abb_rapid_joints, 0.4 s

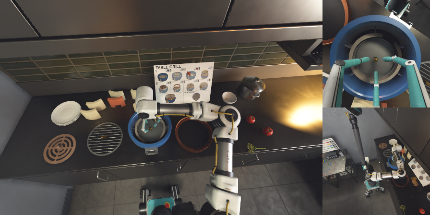R joints 112 22 -85 107 107 -96 -4, 530 25 1003, -1 0 -100, 0 100 0, 49, tips 0 -31 200, 27 15 199, -27 16 199. Torso joints 265. Base. Head -6 56. Camera 148 -12 1777, 55 -5 -83, -10 -100 0
MoveAbsJ [111.7,22.1,-85.1,107.0,107.0,-96.1,-3.5], vmax, fine, tool0;
g_MoveTo 49.5;
Set_thumb [0.0,-31.3,199.5];
Set_index [26.9,15.2,199.2];
Set_middle [-27.0,15.6,199.3];
Set_torso [264.8];
Set_base [0.0,0.0,0.0];
Set_head [-5.7,56.1];

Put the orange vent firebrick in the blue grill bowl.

MoveAbsJ [102.4,20.4,-76.9,104.0,102.4,-103.9,-3.9], vmax, fine, tool0;
g_MoveTo 49.6;
Set_thumb [0.0,-32.2,199.2];
Set_index [27.0,15.3,199.1];
Set_middle [-27.1,15.8,199.3];
Set_torso [311.9];
Set_base [-0.1,0.0,0.0];
Set_head [-5.6,56.0];
